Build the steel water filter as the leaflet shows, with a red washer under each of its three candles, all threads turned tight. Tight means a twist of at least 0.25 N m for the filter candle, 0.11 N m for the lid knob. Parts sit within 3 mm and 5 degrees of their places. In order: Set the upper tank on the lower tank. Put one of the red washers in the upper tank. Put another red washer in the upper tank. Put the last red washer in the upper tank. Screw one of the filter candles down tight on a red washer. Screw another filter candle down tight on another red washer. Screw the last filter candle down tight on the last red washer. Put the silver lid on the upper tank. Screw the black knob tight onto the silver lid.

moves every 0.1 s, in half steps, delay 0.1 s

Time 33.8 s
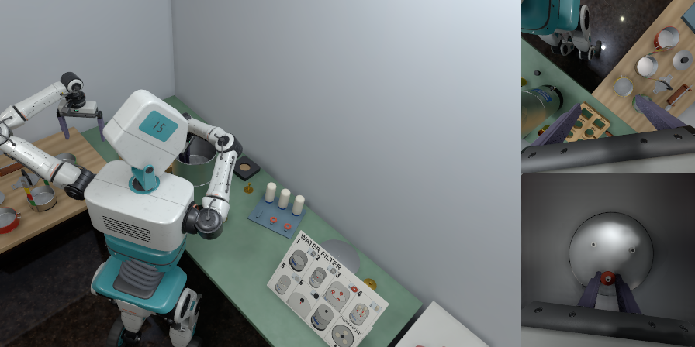C545 R454850593500600500472500404033e503764539 L358797570500600500400500496128e309750517

hold
hold
R500500500500502500510
hold
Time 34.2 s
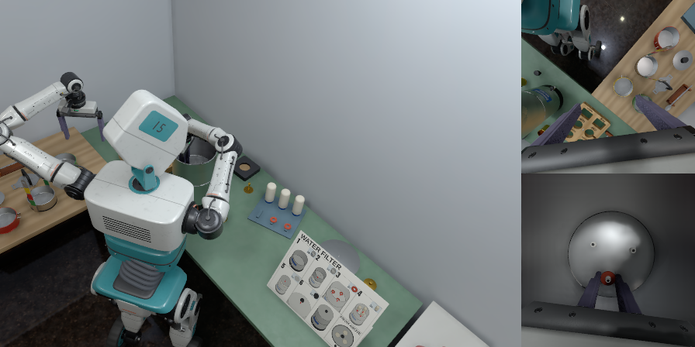C545 R454851593500600500472500404033e503765539 L358797570500600500400500496128e309750517

R500500500500500500500
hold
hold
hold
hold
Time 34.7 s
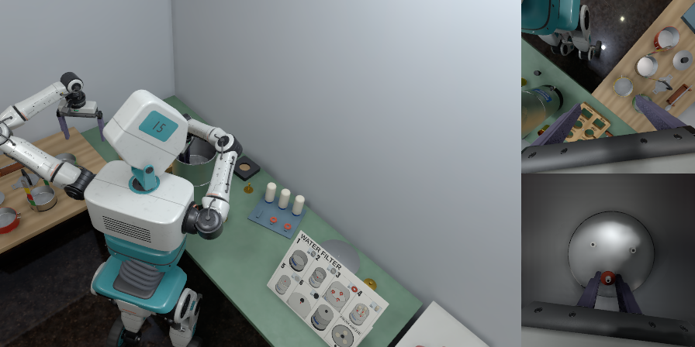C545 R454851593500600500472500404043e503765539 L358797570500600500400500496128e309750517

hold
R500498500
R500482500
R500460500
R500432500
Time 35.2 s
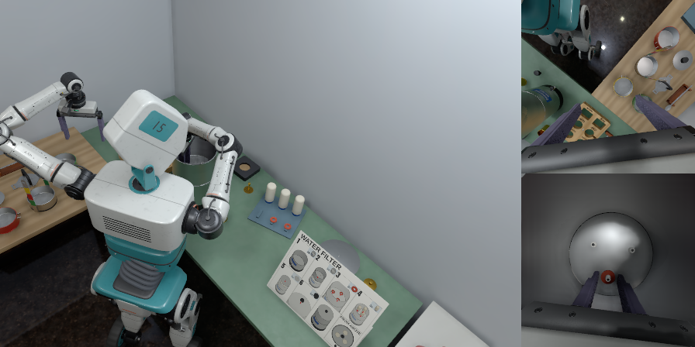C545 R454848593500600500472500404043e503764539 L358797570500600500400500496128e309750517

R500408500
R500392500
R501384498
R504382498
